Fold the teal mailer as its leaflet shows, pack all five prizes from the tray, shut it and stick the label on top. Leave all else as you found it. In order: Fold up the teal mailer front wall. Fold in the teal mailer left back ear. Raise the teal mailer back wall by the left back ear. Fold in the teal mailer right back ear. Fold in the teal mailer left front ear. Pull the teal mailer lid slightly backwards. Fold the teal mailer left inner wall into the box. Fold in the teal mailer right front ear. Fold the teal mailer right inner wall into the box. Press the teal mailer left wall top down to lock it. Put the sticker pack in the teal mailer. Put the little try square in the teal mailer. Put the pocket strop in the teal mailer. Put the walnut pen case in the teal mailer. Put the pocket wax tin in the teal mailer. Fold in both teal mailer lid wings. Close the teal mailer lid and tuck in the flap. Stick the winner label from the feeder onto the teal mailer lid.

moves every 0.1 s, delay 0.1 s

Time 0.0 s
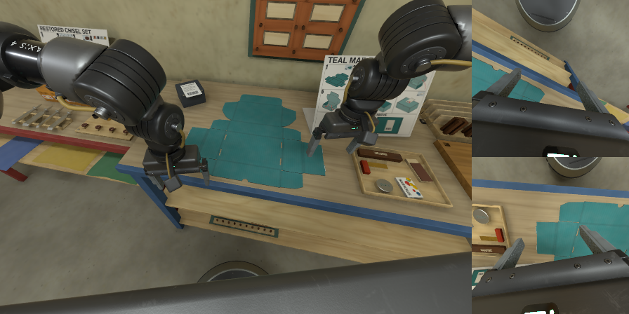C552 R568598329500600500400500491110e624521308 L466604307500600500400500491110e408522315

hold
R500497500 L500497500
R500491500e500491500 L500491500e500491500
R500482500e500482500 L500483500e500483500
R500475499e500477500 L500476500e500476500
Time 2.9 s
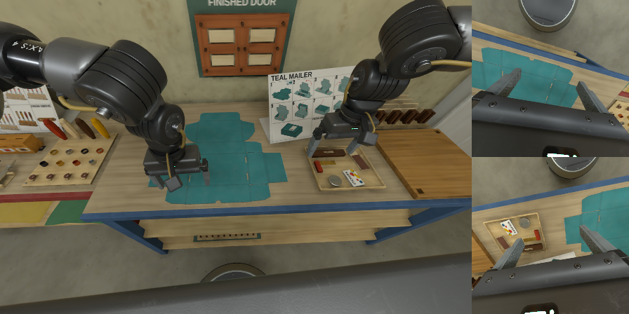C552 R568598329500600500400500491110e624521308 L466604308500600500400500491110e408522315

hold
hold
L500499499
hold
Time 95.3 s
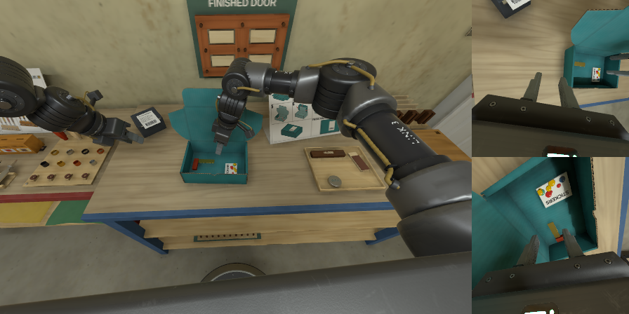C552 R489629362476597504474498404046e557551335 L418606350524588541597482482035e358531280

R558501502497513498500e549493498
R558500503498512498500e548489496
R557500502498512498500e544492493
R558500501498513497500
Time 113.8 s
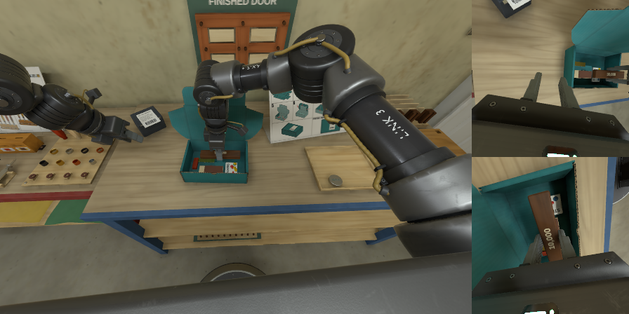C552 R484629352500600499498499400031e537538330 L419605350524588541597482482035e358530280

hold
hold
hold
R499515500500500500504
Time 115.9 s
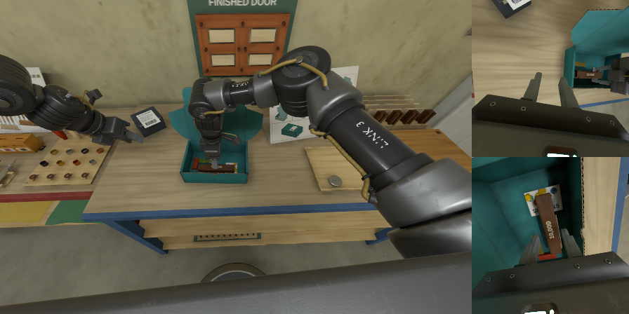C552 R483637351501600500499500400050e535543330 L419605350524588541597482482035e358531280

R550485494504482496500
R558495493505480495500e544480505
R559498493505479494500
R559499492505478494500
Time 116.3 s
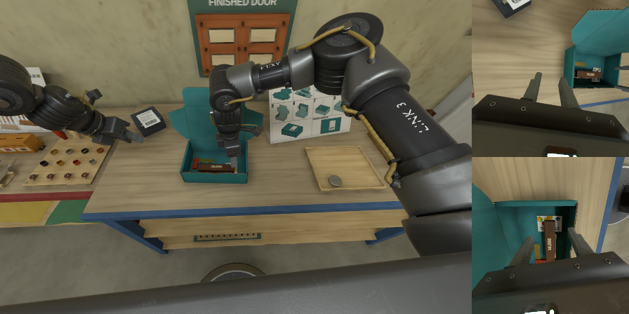C552 R501628349505600507522506403067e551533332 L419605350525588541597482482035e358531280

R557499492504479494500
R558500493505479494500
R558500494505479494500e543490495
R557500493505479494500e544491493
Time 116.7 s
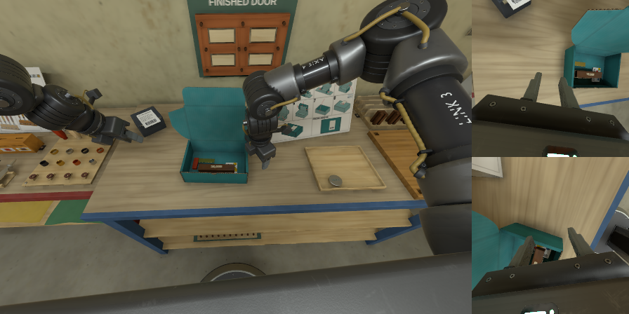C552 R525628346509598517552510415067e570528332 L419605350525588541597482482035e358531280

R557500493505479494500e547495491
R557500493505479494500e551499488
R557500493505479494500e555501484
R556501493505480495500e562510479
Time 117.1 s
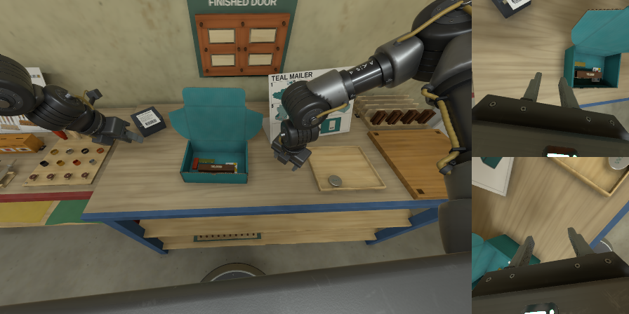C552 R549628343511596528576510436067e590526328 L419605350525588541597482482035e358531280

R555503493505480495500e568519473
R555507493505480495500
R552512493505480495500e568531458
R551516493505481494500e568539449
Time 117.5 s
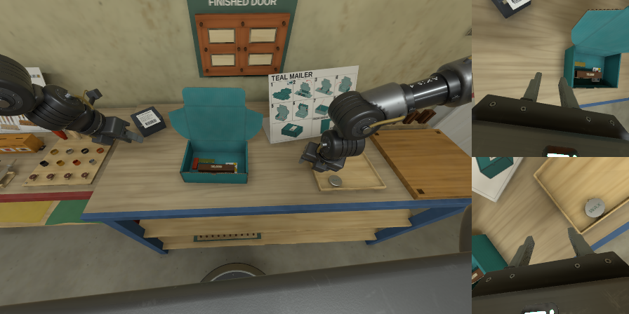C552 R575630340507592538593507465067e625535312 L418605350525588541597482482035e358531280

R548519494504482495500
R545520495504483495500
R541518495504484496500
R527511496503490497500
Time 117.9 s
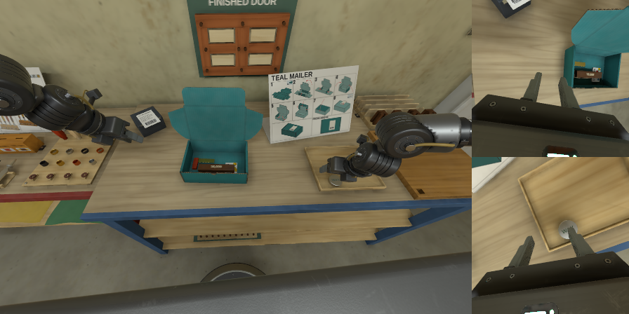C552 R592637337504590544599502487067e643547293 L418605350525588541597482482035e358531280

R513505498502495499500
R503501501
R500501501
hold
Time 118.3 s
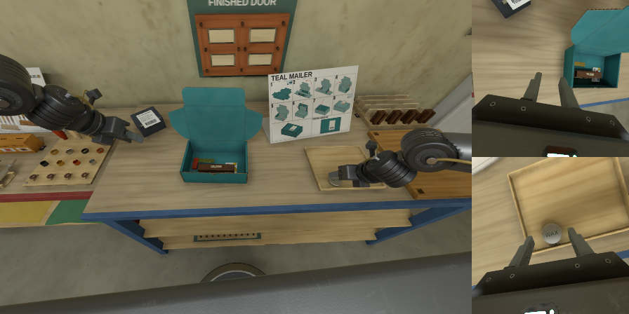C552 R600640336502588547600500497067e651551281 L418605350524588541597482482035e358531280

hold
hold
hold
hold
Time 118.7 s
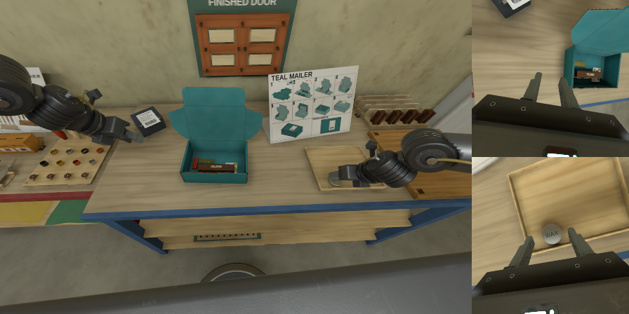C552 R600640336501588547600500497067e650551281 L418605350524588541597482482035e358531280

R498500500
hold
hold
hold
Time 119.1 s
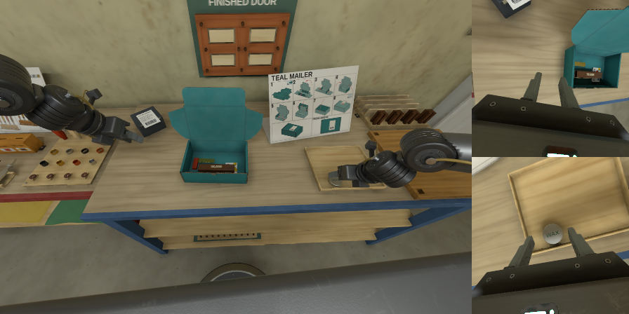C552 R599640336501588547600500497067e650551281 L419605350524588541597482482035e358531280

R500508501500499500500
R500517503
R500521502500499500500
R500519501
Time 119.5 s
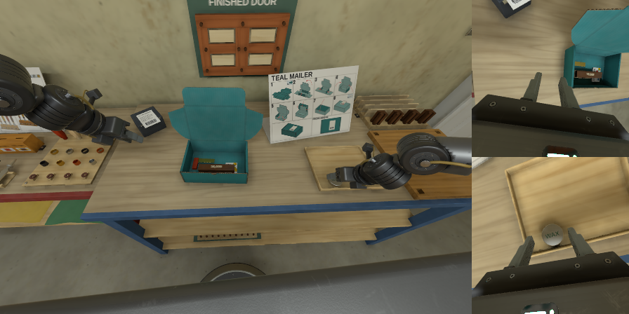C552 R599645337501589547600500498067e650553282 L419605350524588541597482482035e358531280

R501515500
R500511499
R500507500
R500504500
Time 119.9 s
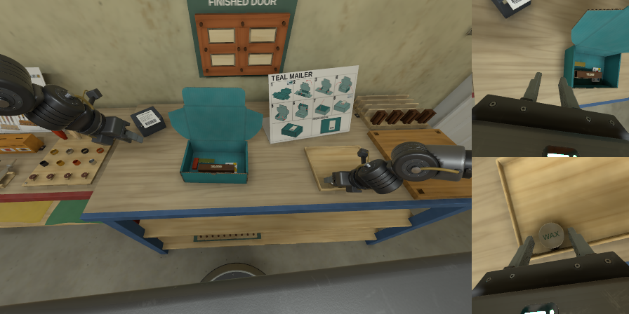C552 R599651337501589547600500498067e649556283 L419605350524588541597482482035e358531280

hold
hold
R500500500500500500472
hold
hold
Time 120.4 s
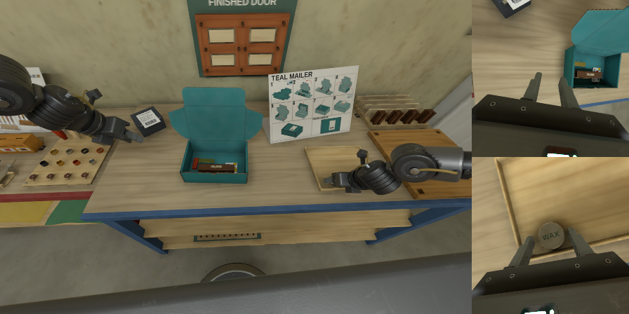C552 R599652337501588547600500498067e649556283 L419605350524588541597482482035e358531280

hold
hold
hold
R500499499
R500494499
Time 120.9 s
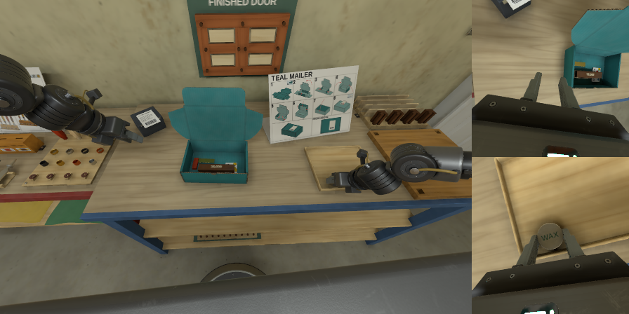C552 R599652337501588547600500498047e649556283 L419605350524588541597482482035e358531280

R500487500
R500479500
R500476500
R500483500
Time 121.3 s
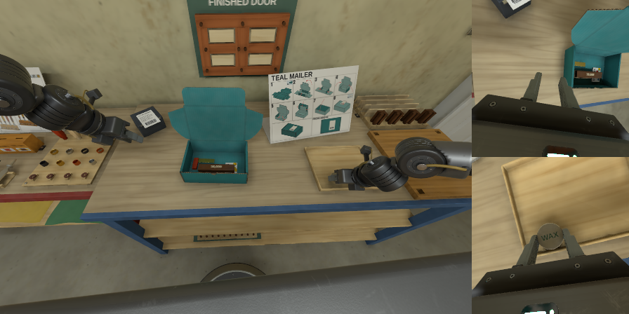C552 R599645337501588547600500498047e650554281 L418605350524588541597482482035e358531280

hold
hold
hold
hold
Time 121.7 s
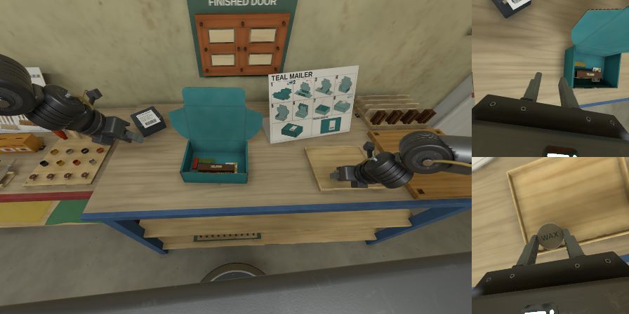C552 R600643337501588547600500498047e650553281 L419605350524588541597482482035e358531280

R480490506
R460481512
R450477516
R449477516
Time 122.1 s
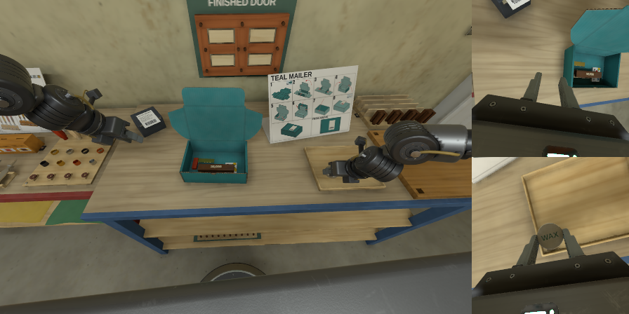C552 R589638340500588547600501498047e645551290 L418605350524588542597482482035e357531280

R450479515
R450482514
R449487515e441480545
R446491516
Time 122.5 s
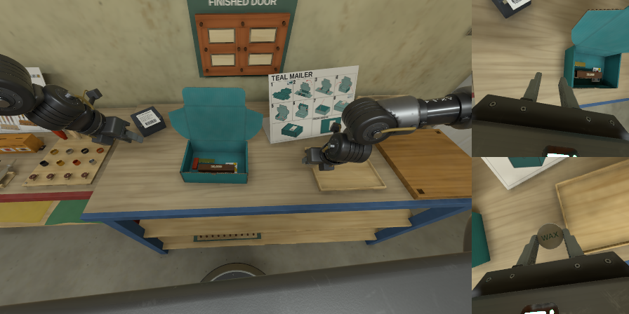C552 R568630347501588547600500498047e626543312 L418605350524588541597482482035e358531280

R446496516
R446498516
R447500516
R447500515e439492518
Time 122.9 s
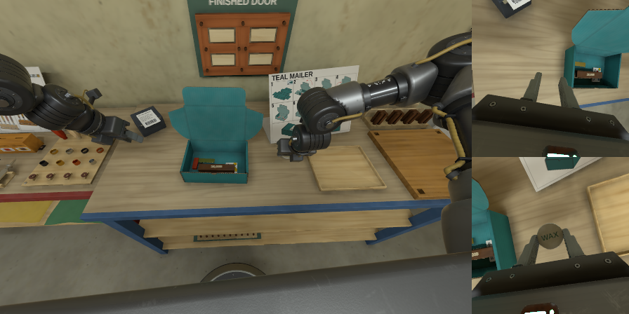C552 R546628354501589547600500498047e601538327 L419605350524588541597482482035e358531280

R446500515e439486513
R446499516e443492509
R447499516e448501506
R447499516e450502503
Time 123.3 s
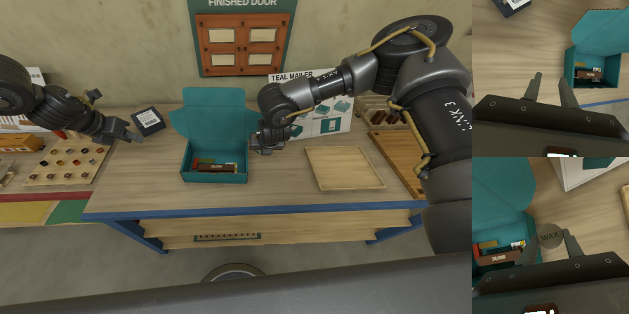C552 R524628361501589546600500498047e577535333 L419605350524588541597482482035e358531280

R447500516e450506501
R448500515e451508499
R449503515e451508496
R453505514e455512495
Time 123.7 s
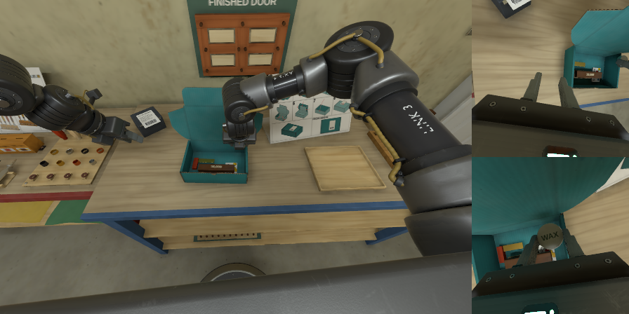C552 R502629367501589546600500498047e556537334 L419605350524588541597482482035e358531280

R471504508e473509496
R490501503
hold
hold
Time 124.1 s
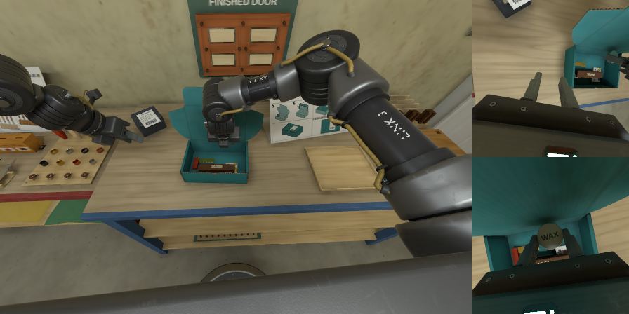C552 R491630370501588547600500498047e544540332 L419605350525588541597482482035e358531280

R501500499500501500500
hold
hold
R500517500500500500506
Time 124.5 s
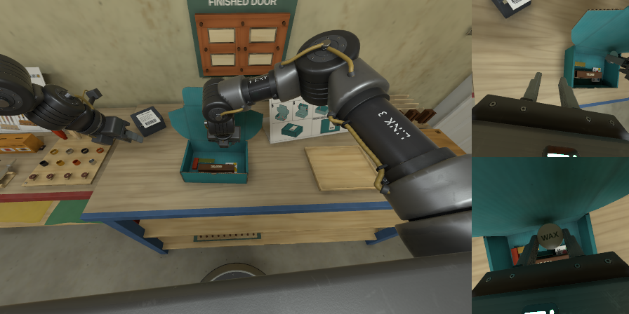C552 R492630370501588547600500497047e544540332 L419605350524588541597482482035e358531280

R501535500
R501544500
R500541501
R500532500
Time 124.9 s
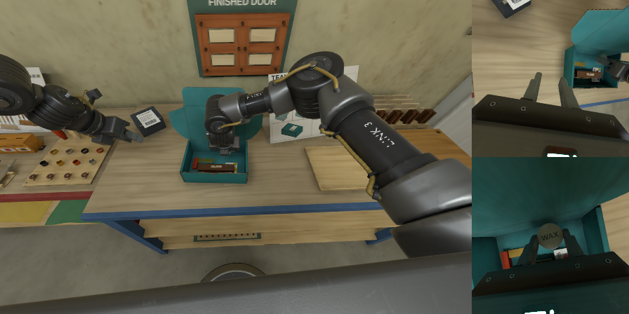C552 R491644370502589547600500497048e542548332 L418605350524588541597482482035e358531280

R500522499
R500512499
R500506500500500500510
R500501500500500500509
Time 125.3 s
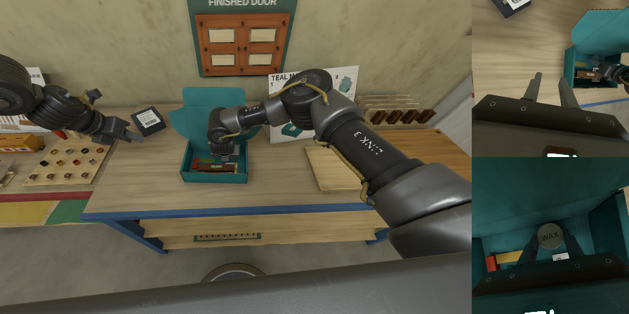C552 R491652370501588547600500497048e541556332 L419605350524588541597482482035e358531280

R500500500
hold
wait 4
R501500500
hold
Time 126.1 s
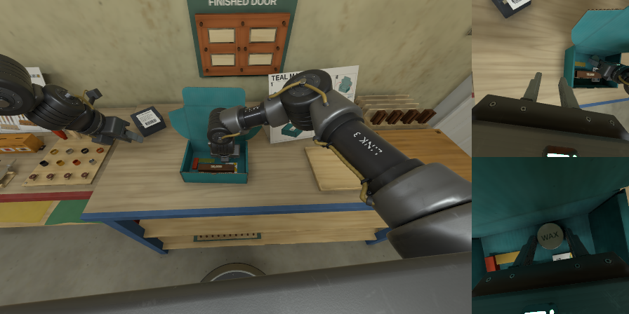C552 R491652370502588547600500497057e541557332 L419605350524588541597482482035e358531280

hold
hold
R500478499 L507495500499508502500
R501457499500500500478e506467501 L513491501499516503500
R503446499500498500500e509458502 L517488501499519504500
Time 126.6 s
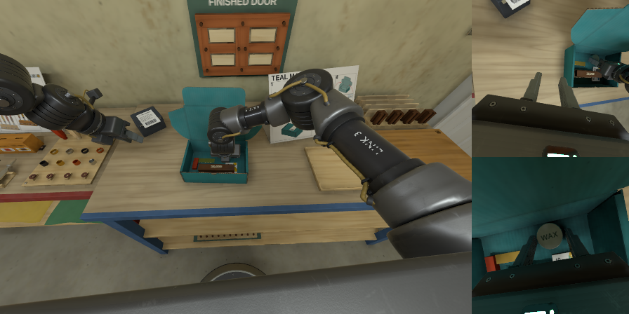C552 R492650370501588547600500497057e542555332 L419604350525588540596482478035e359530280

R508449496499496500500e517458501 L517489501498519504500
R518455490498490501500e535464503 L515490503498519504500
R529463484496485501500e552469503 L513492506499519504516
R535466481496482501500e560471500 L513493509500520503500
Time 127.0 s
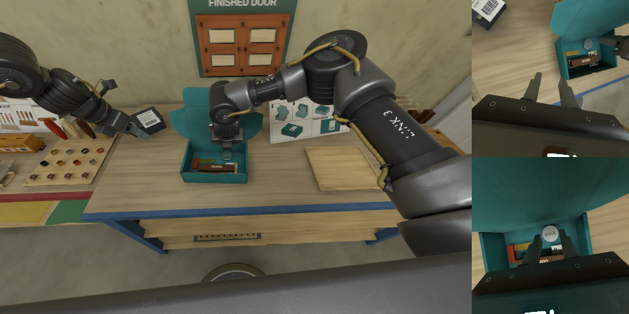C552 R495629368498589546600501504035e550538333 L426600351530590530587487453035e364526286

R536467479496481501500e561472495 L512495510500520502500
R534467479495481501500e561475491 L510496512500519502500
R534466479495481501500e562476486 L508497514500519502500
R535466479495480501500 L506500517501520502500
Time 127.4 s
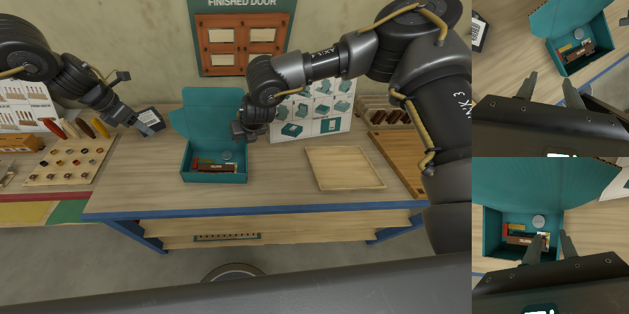C552 R509615360485591539595503530035e574526331 L430598355534592521571490430051e369523291

R535468481495479501516 L505502519502520501500
R532470491495474500500 L504502522502519500500
R526474502495469498500 L503503523502519500500
R516482517496466496500 L502505524502519500500
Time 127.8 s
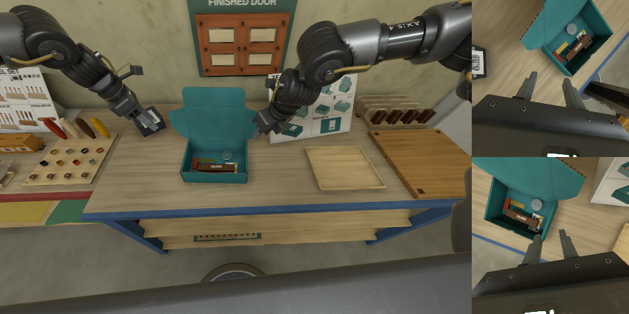C552 R523601353474593526581506558040e598519323 L433598363537592512548492413051e378522299

R507490529498465495500 L500507526502519500500
R500498539499465494500e471493509 L499507527502520500500
R496501544500465493500 L500507527502520499500
R495503544500467493500 L501506525502518499500
